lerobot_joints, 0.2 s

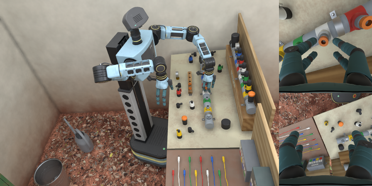R joints 8 128 10 121 -49 86 119, 351 -319 389, 0 0 -100, 0 100 0, 112, tips 19 -66 131, 19 66 131, -19 66 131, -19 -66 131. L joints 78 27 -94 85 -98 77 140, 498 82 104, -1 -6 -100, 15 99 -6, 33, tips 19 23 131, 19 -27 132, -19 -28 131, -19 28 131. Torso joints 732. Base. Camera 828 -1234 1380, -43 61 -67, 89 41 -20
{"right_j1.pos": 8.3, "right_j2.pos": 127.6, "right_j3.pos": 9.5, "right_j4.pos": 120.7, "right_j5.pos": -48.6, "right_j6.pos": 85.7, "right_j7.pos": 119.5, "right_grip.pos": 100, "right_thumb_x.pos": 18.6, "right_thumb_y.pos": -65.9, "right_thumb_z.pos": 131.2, "right_index_x.pos": 18.6, "right_index_y.pos": 65.7, "right_index_z.pos": 131.2, "right_middle_x.pos": -18.6, "right_middle_y.pos": 65.7, "right_middle_z.pos": 131.2, "right_ring_x.pos": -18.6, "right_ring_y.pos": -65.7, "right_ring_z.pos": 131.2, "left_j1.pos": 77.6, "left_j2.pos": 27.4, "left_j3.pos": -93.6, "left_j4.pos": 85.0, "left_j5.pos": -98.1, "left_j6.pos": 77.2, "left_j7.pos": 139.7, "left_grip.pos": 30, "left_thumb_x.pos": 18.5, "left_thumb_y.pos": 22.9, "left_thumb_z.pos": 131.3, "left_index_x.pos": 18.6, "left_index_y.pos": -26.7, "left_index_z.pos": 132.2, "left_middle_x.pos": -18.6, "left_middle_y.pos": -28.0, "left_middle_z.pos": 131.1, "left_ring_x.pos": -18.6, "left_ring_y.pos": 27.6, "left_ring_z.pos": 131.2, "t1.pos": 732.5, "forward.pos": 0.0, "left.pos": 0.0, "turn_left.pos": 0.0}

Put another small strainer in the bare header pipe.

{"right_j1.pos": 8.4, "right_j2.pos": 127.6, "right_j3.pos": 9.5, "right_j4.pos": 120.8, "right_j5.pos": -48.6, "right_j6.pos": 85.7, "right_j7.pos": 119.5, "right_grip.pos": 100, "right_thumb_x.pos": 18.6, "right_thumb_y.pos": -65.8, "right_thumb_z.pos": 131.2, "right_index_x.pos": 18.6, "right_index_y.pos": 65.7, "right_index_z.pos": 131.2, "right_middle_x.pos": -18.6, "right_middle_y.pos": 65.7, "right_middle_z.pos": 131.2, "right_ring_x.pos": -18.6, "right_ring_y.pos": -65.7, "right_ring_z.pos": 131.2, "left_j1.pos": 79.4, "left_j2.pos": 28.8, "left_j3.pos": -92.5, "left_j4.pos": 87.8, "left_j5.pos": -97.0, "left_j6.pos": 79.4, "left_j7.pos": 140.8, "left_grip.pos": 31, "left_thumb_x.pos": 18.5, "left_thumb_y.pos": 26.1, "left_thumb_z.pos": 131.0, "left_index_x.pos": 18.6, "left_index_y.pos": -26.2, "left_index_z.pos": 131.6, "left_middle_x.pos": -18.6, "left_middle_y.pos": -25.1, "left_middle_z.pos": 131.1, "left_ring_x.pos": -18.6, "left_ring_y.pos": 24.7, "left_ring_z.pos": 131.2, "t1.pos": 732.5, "forward.pos": -0.1, "left.pos": 0.0, "turn_left.pos": 0.0}
